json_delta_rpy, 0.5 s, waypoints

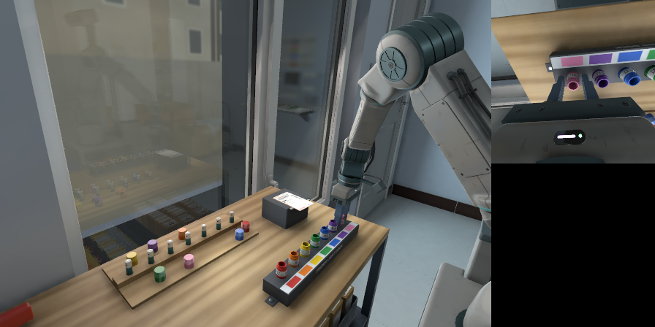R -146 -396 53, 0 -6 -100, 100 0 0, 34. Base. Camera 610 -119 485, -70 -63 -33, -67 74 2

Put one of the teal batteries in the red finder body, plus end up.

{"arm": {"position": {"x": 11.3, "y": -5.3, "z": 60.3}}}
